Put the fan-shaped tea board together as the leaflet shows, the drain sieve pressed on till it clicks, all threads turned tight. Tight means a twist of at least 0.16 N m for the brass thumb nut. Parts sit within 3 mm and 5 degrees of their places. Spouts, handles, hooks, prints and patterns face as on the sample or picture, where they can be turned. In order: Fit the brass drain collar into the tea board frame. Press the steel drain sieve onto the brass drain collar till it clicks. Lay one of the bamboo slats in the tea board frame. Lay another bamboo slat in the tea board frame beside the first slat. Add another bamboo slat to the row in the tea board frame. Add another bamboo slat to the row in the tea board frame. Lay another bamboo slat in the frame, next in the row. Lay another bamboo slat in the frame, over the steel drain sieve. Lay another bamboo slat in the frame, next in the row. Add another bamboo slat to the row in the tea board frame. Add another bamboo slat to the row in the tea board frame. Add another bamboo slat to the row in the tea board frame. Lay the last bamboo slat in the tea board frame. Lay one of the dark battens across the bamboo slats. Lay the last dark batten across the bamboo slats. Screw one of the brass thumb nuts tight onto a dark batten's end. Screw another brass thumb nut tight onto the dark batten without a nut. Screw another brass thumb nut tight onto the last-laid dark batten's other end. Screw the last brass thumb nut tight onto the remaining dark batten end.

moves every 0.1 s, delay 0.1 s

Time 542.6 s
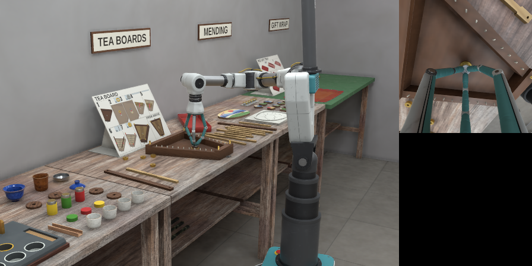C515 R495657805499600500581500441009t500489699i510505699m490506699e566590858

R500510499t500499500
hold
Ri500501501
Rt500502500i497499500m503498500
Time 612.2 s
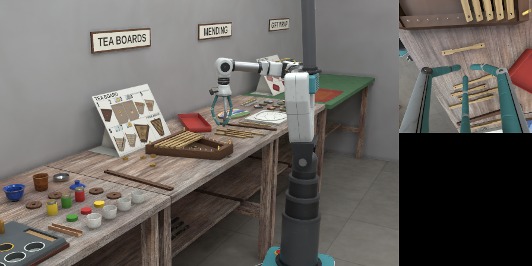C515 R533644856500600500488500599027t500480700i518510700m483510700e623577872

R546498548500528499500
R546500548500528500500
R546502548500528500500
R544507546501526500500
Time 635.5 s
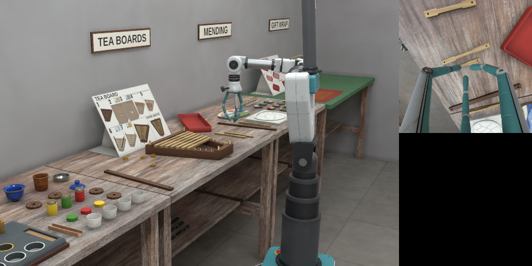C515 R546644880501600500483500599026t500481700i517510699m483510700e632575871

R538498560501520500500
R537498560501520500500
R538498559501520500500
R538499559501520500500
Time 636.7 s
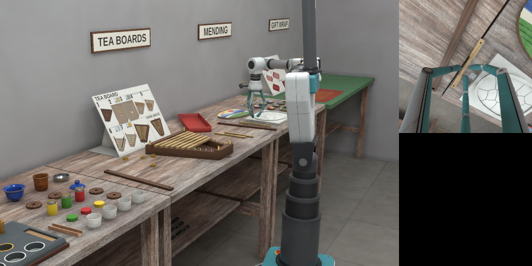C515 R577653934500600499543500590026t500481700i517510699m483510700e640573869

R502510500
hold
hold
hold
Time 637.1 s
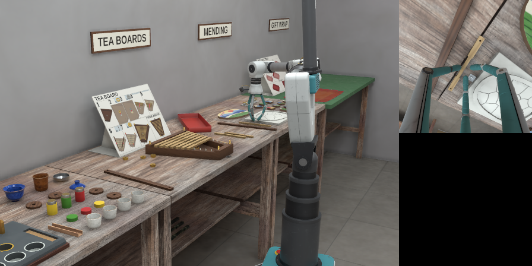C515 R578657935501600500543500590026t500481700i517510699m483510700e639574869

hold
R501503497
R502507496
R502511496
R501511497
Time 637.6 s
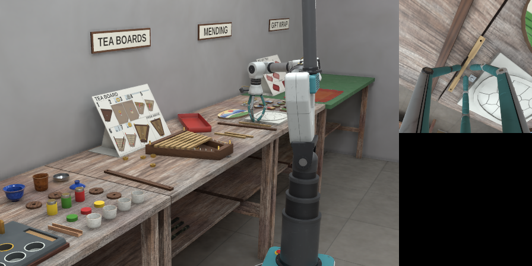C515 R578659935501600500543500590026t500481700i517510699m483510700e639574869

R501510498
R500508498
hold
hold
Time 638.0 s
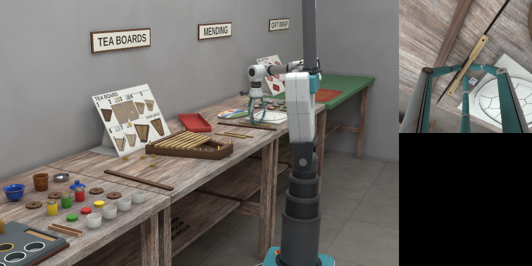C515 R578663934501600500543500590026t500481700i517510699m483510700e639574869

hold
R501499499
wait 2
Rt500506501
R500498498
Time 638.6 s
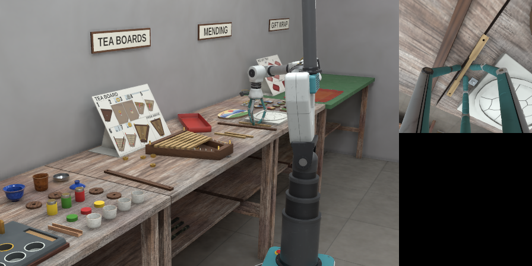C515 R578663934501600500543500590025t500482700i517510699m483510700e639574869

Rt500507500
Rt500508499
hold
Rt500507498m500499500
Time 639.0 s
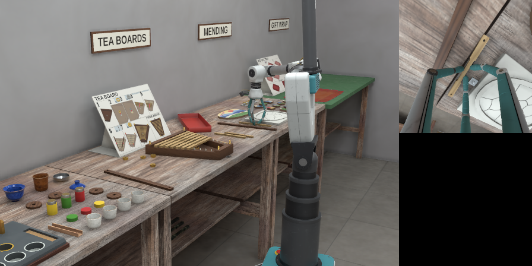C515 R578663934501600500543500590020t500490701i517511699m483511700e639574869

Rt500509497
Rt500511496
Rt500512496
Rt500511496
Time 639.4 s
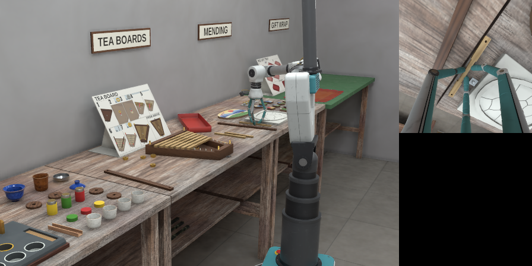C515 R578663934501600500543500590020t500494699i517513700m483513700e639574869

hold
Rt500508496
hold
hold
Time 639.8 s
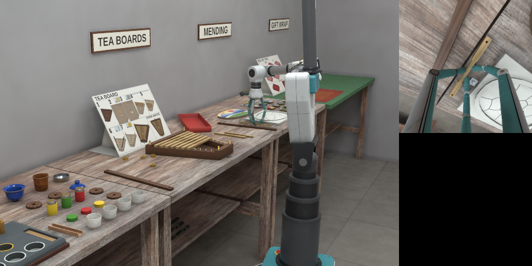C515 R578663934501600500543500590020t500495699i517514700m483514700e639574869

R501490498
R501480498
R499464497500498501500
R497454491500496501500
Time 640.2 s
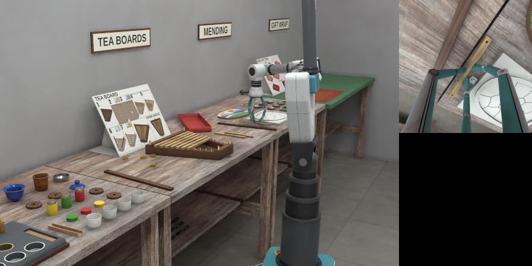C515 R578660934501600500543499590020t500495698i517514700m483514700e640574869

R488455477500491500500
R480463461500486500500
R473476448500482499500
R470486441500481500500
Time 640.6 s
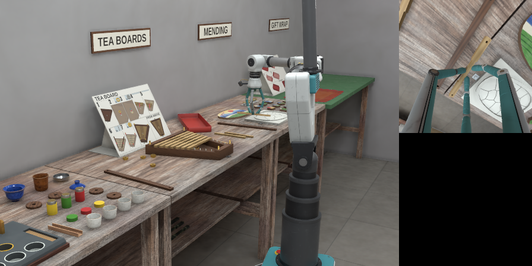C515 R574646926500600501533500594020t500495698i517514700m483514700e643571868

R468492439499480500500
R468496438499480500500
R467498438499480500500
R467499438499481500500
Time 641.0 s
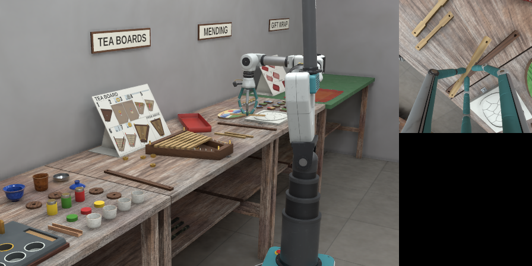C515 R562644904500600501507499600020t500495698i517514700m483514700e644570868

R468499438499481500500
R468499438499480500500
R468499438499480500500
R468498439500480500500
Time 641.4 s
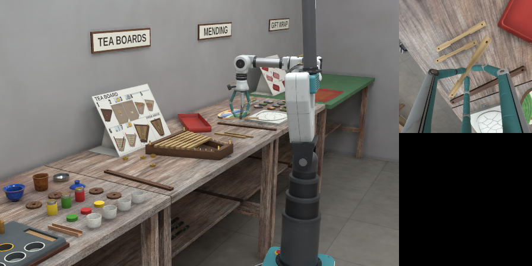C515 R553644886500600500487500599020t500495698i517514700m483514700e641571869

R468498439500481500500
R468498439500481500500
R467499439499480500500e464511507
R468499438499480500500e460513505
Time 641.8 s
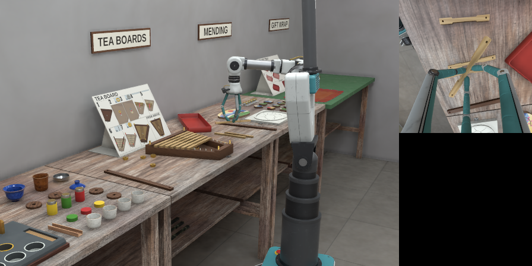C515 R542644865500600501465499594020t500495698i517514700m483514700e632576871

R468498438499480500500e457512504
R468498438499481500500
R468499439499481501500
R468499439500480501500
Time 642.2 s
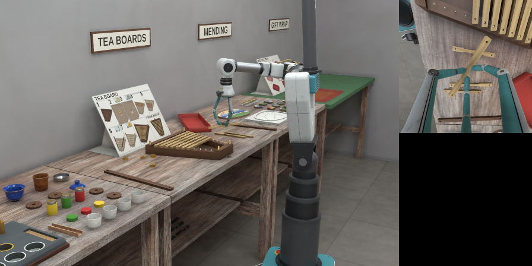C515 R531644845500600500445500583020t500495698i517514700m483514700e617580872

R468499439500480500500
R468498438500480500500
R468499438500481500500
R468500439500481500500
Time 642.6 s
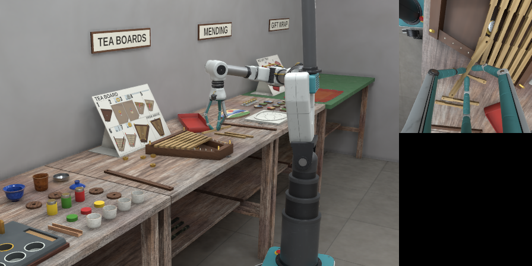C515 R520644824500600500427500568020t500495698i517514700m483514700e597586870

R470501442500482500500
R472503446500483501500e449506480
R477507455
R482510464499494501500
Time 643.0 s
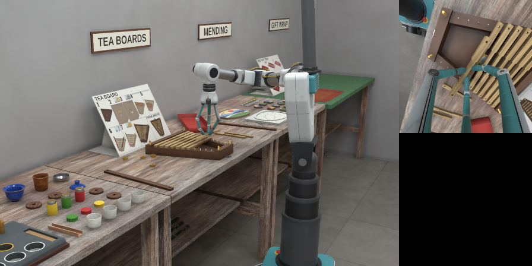C515 R510645805500600500415500552020t500495698i517514700m483514700e577589863

R489512478
R495512489
R499508496
hold
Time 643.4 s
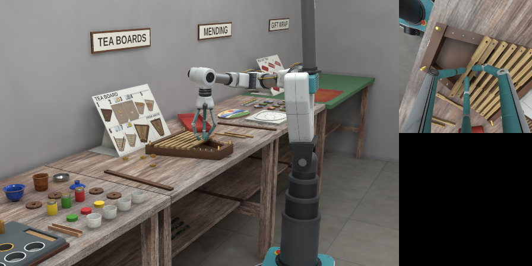C515 R507650798500600500413500549020t500495698i517514700m483514700e569592859

hold
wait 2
R501499499501500500500
hold
hold
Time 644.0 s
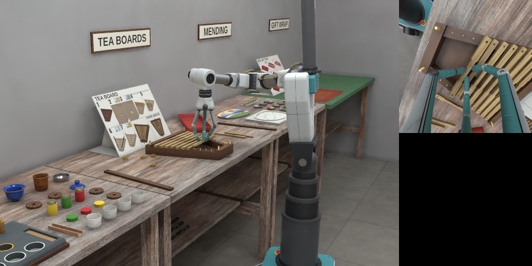C515 R507650798500600500413500549020t500495698i517514700m483514700e569592859

hold
R501500498
R501502498501500499500
R501503498
R501504498
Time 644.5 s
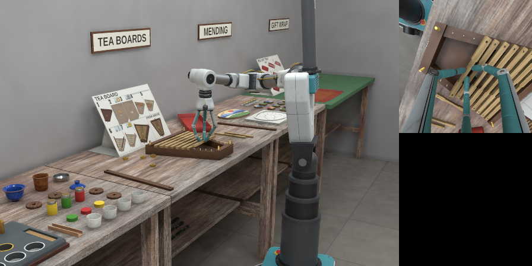C515 R507651798500600501413500549020t500495698i517514700m483514700e569592859

R501505498
R501505499
R500505499
R500504499
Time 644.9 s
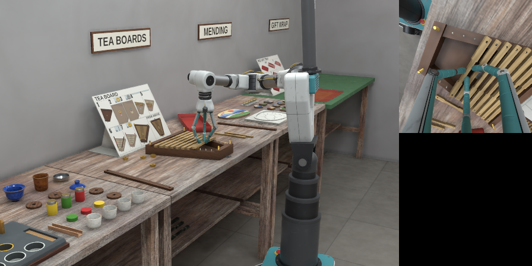C515 R507653798501600501413500549020t500495698i517514700m483514700e569593859

R501503499
hold
R501500499
hold
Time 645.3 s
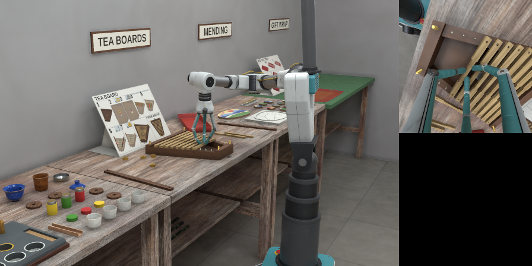C515 R507654798501600501413500549020t500495698i517514700m483514700e569593859

hold
hold
R499500499t500498501i500497500m500496500
Rt500499500i500499500m500499500
Ri500501500m500501500
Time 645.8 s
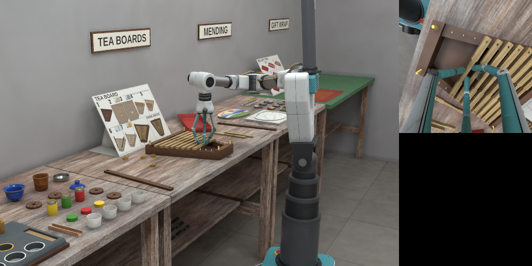C515 R507654798501600501413500549021t500493699i517514700m483513700e569594859

R500499499t500501499i501502500m499502500
Rt500500499i503502500m497502500
Rt500499500
Rt500497500i504502500m496502500
Ri504503500
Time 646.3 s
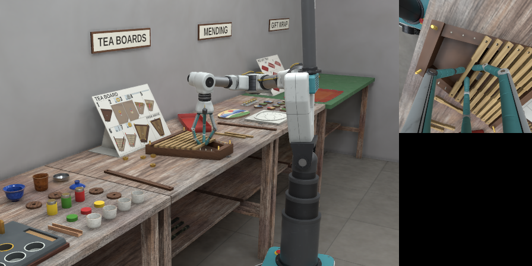C515 R507654798501600501413500549024t500492698i519515700m481515700e569594858

Rm497503500
R500494500i504503500m497503500
R500486500i503504500m497503500
R504478509500506501500
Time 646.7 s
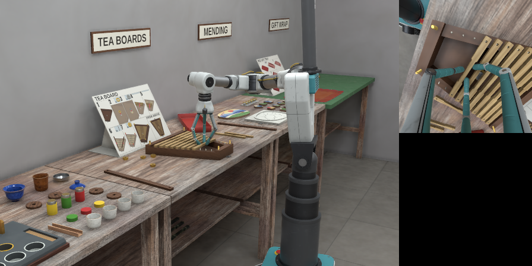C515 R507654798501600501413500549029t500490698i522516699m479516700e569594859

R512474524500516500500t500499500i500502501
R521476541500526500500t500492500i498496500m502497500
R526482553500534500500t500492501i496494500m504494500
R529489560500537500500t500494501i496494500m505494500
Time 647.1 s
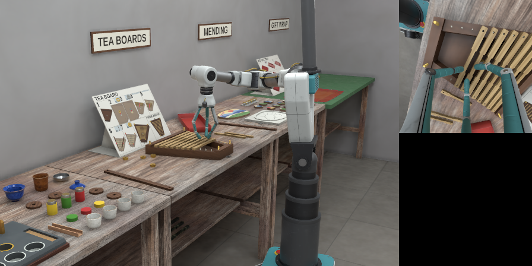C515 R510646807500600501424500565035t500485699i523517700m478516700e579589864

R530494562500539500500i496495500m504495500
R531497563501539500500t500499500i496497500
R530498563501539500500t500499500i498498500
R530499562501539500500
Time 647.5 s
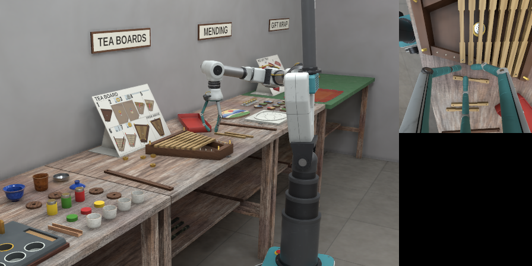C515 R520644829500600500460500592027t500481699i518511700m482510700e599586870

R530499562500539500500
R531500562500539500500
R531501563501539500500
R529505561501538500500
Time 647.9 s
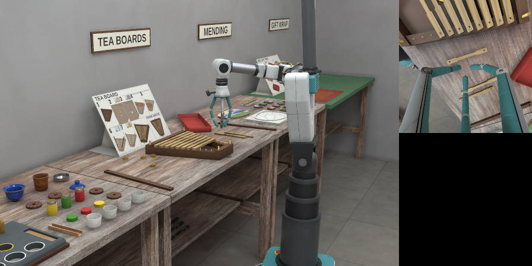C515 R528645847501600500499500600027t500480699i518510700m482510700e613582872

R527512556501536500500
R523520546500529500500
R517526533501518500500
R510526519
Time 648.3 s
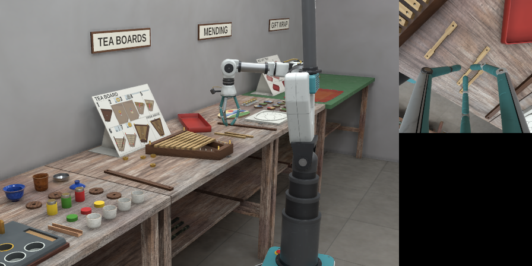C515 R537648867500600500540500592027t500480699i518510700m482510700e626579872

R505522508
R502514502
R501507499
hold
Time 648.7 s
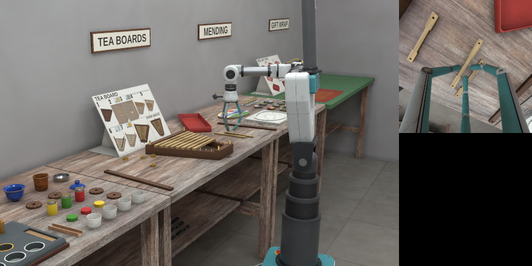C515 R539656872501600500546500589027t500480699i518510700m482510700e628579871

hold
hold
hold
R501504498
R501508498
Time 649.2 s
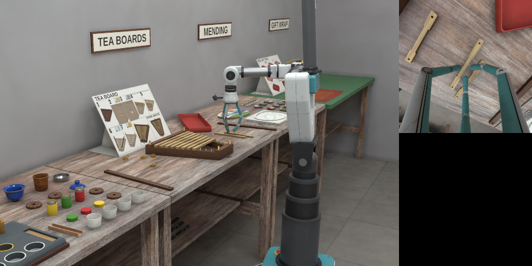C515 R539657872500600500546499589027t500480699i518510700m482510700e628579871

R501512498
R501512499
R501510499
R501508499
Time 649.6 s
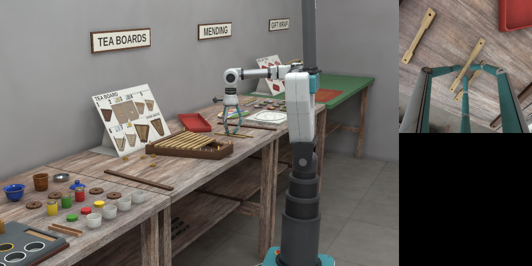C515 R540662872501600500546499589027t500480699i518510700m482510700e628580871

hold
hold
hold
hold
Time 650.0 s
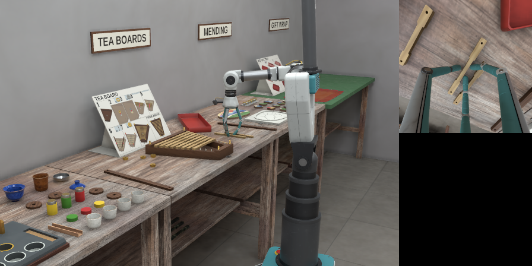C515 R540663872500600500546499589027t500480699i518510700m482510700e628580871

Rt500504502
hold
Rt500506501
Rt500509499
Rt500510498
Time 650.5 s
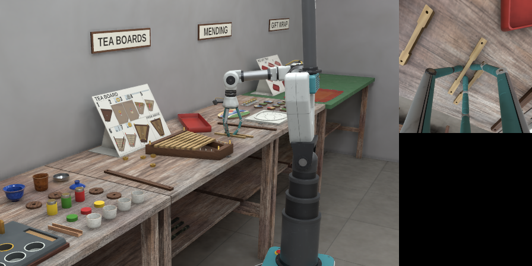C515 R540663872500600500546499589023t500486701i518510700m482510700e628580871

Rt500508498
Rt500510497
Rt500511496
Rt500511495
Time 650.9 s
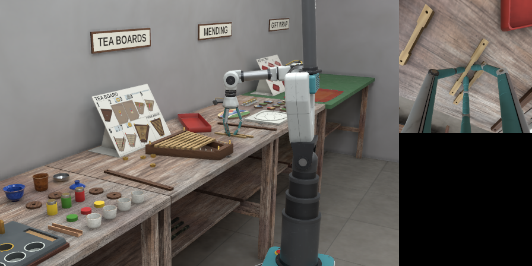C515 R540663872500600500546499589020t500493700i518513700m482512700e628580871

Rt500510496
hold
Rt500506498
hold
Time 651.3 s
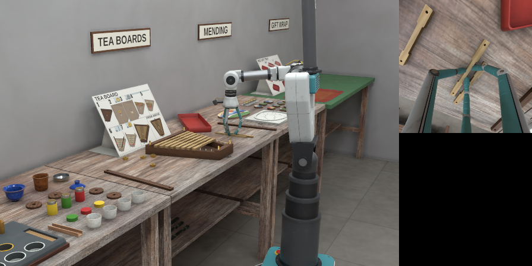C515 R540663872500600500546499589020t500495699i518514700m482514700e628580871

hold
R500491498
R500481498
R500468498500499501500
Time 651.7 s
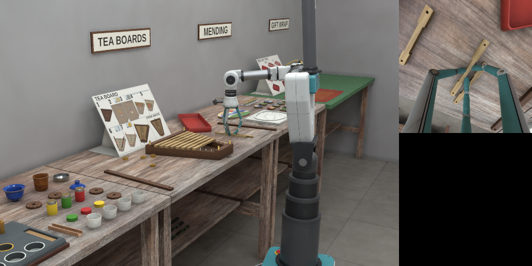C515 R540662872501600500546499589021t500495699i518514700m482514700e628580871

R500459497500497501500
R497460489500491500500
R493466479500484500500
R489475469500479499500
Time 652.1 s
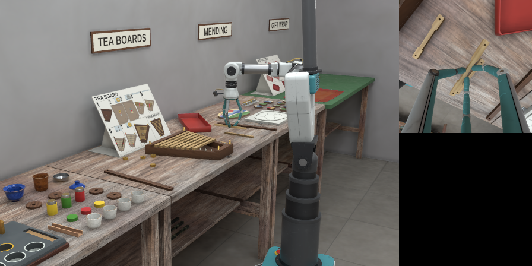C515 R539649869500600500538500592021t500495699i518514700m482514700e628578871

R487483464500477499500e483503502
R486489461500476500500e481503502
R486493460499476500500
R486495459499476500500
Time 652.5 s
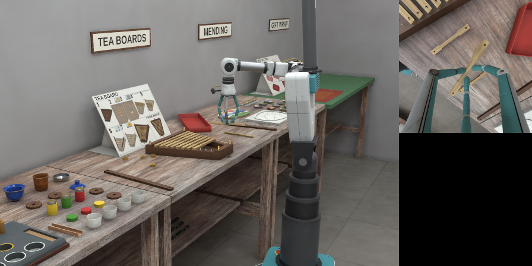C515 R535645859500600501515499599021t500495699i518514700m482514700e623579872

R486497459499476500500
R486498459500476500500
R486498459500477500500
R485498459500477500500
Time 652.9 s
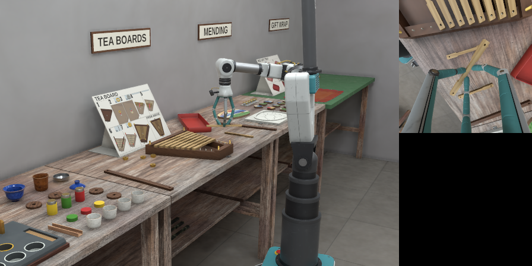C515 R530644846500600500487500599021t500495699i518514700m482514700e615582872

R485499459500477500500
R486499459500476500500
R486499459500476500500
R486499459500476500500e468505495
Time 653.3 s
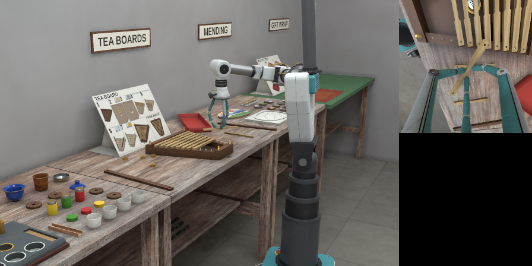C515 R525644832500600500461500592021t500495699i518514700m482514700e605585871

R486499459500477500500
R486498459500477500500
R486499458499477500500
R486499459499476500500
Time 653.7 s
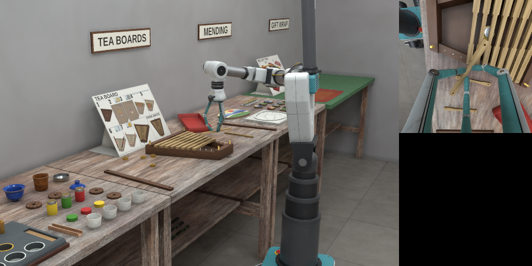C515 R520644819500600500437500578021t500495699i518514700m482514700e593587869

R485500459500476500500
R486501459500477501500
R486503459500478500500
R488507463500485500500
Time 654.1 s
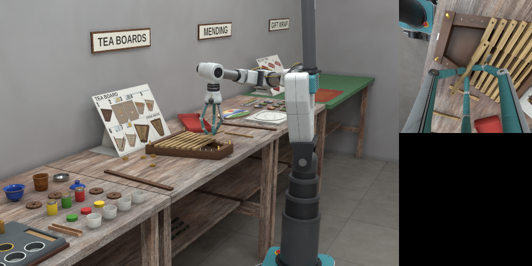C515 R515645803500600500417500555021t500495699i518514700m482514700e577590863

R489510468500492500500
R493512478
R497512488
hold
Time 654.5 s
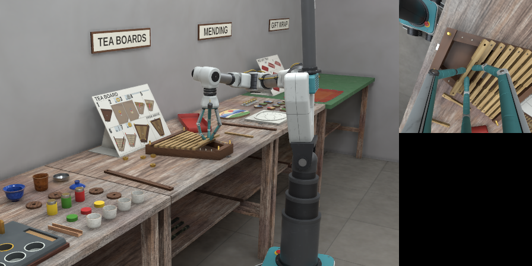C515 R512648795500600500413500549021t500495699i518514700m482514700e571592860

R501504498
hold
hold
hold
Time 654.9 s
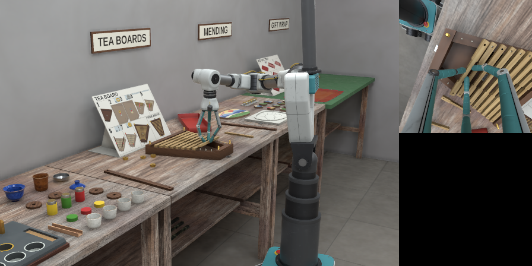C515 R512650795500600500413500549021t500495699i518514700m482514700e570593859

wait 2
R500500499500499500500
R500502498
R501503498
R501504498
R501504499
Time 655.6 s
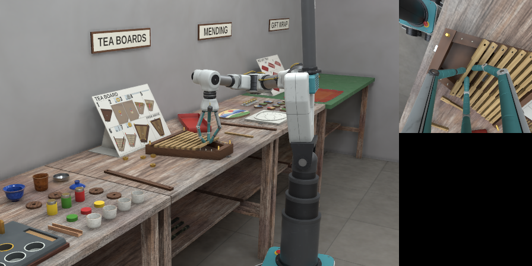C515 R512651795500600500413500549021t500495699i518514700m482514700e570594859

R501505499
R500505499
R500504499
R500503499
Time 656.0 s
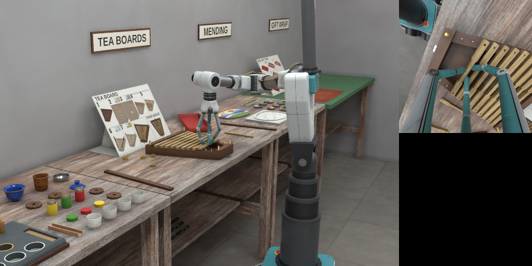C515 R512653795500600500413500549021t500495699i518514700m482514700e571594859

hold
hold
hold
hold
R500500499t500499501i500498500m500498500
